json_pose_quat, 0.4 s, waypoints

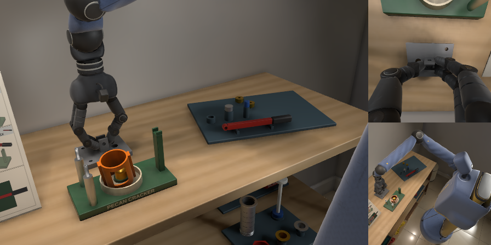R 711 311 47, -2 2 -100, 1 100 2, 20, tips 0 -22 176, 15 21 177, -15 21 177. Camera -75 464 481, 79 -40 -46, -47 -88 -4
{"arm": {"position": [0.711, 0.311, 0.047], "rotation": [0.009, -0.003, -1.000, -0.012], "gripper": 0.020, "thumb": [0.000, -0.022, 0.176], "index": [0.015, 0.021, 0.177], "middle": [-0.015, 0.021, 0.177]}}

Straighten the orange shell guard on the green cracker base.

{"arm": {"position": [0.711, 0.311, 0.046], "gripper": 0.039, "thumb": [0.000, -0.032, 0.177], "index": [0.015, 0.030, 0.178], "middle": [-0.015, 0.030, 0.177]}}
